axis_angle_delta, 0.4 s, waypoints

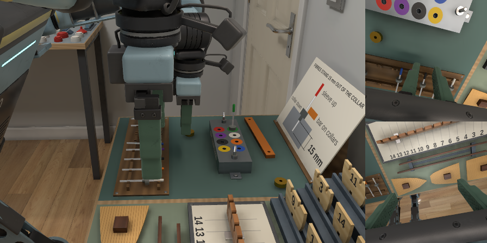R 445 -319 1085, 0 0 -100, 0 -100 0, 110. L 491 18 933, -3 0 -100, 2 -100 0, 24. Base. Camera 472 -709 1303, 2 90 -44, 100 -2 0

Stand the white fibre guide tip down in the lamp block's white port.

right position: 0.0 0.0 0.0
left position: -5.0 -7.1 -1.6; rotation: -0.03 1.00 0.00 28.3
base: 0.0 0.0 0.0
